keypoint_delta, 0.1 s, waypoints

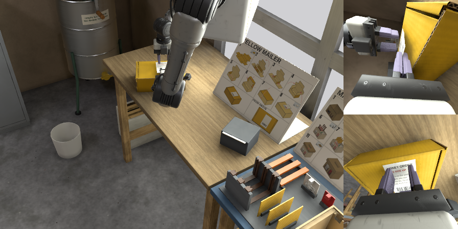R -32 953 1525, 0 100 0, 100 0 6, 35. L -26 965 1435, -9 13 99, 1 99 -13, 0. Base. Camera 1059, 0 65 76, 100 -1 0

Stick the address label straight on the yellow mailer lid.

R502517499498499501498500502 L500501500501496501501504500 B500500499
